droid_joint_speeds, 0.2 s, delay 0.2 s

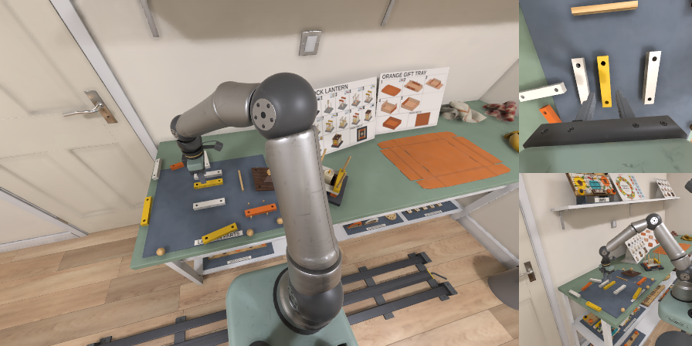R joints -7 28 30 99 -16 57 132, 486 253 64, 0 0 -100, -100 0 0, 37. Torso joints 380. Base. Camera 8 133 588, 64 -15 -75, -22 -98 0

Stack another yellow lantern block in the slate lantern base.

[0.05, 0.11, 0.08, 0.10, -0.13, -0.16, 0.12, 0.66, -0.002, 0.000, 0.000, 0.00]
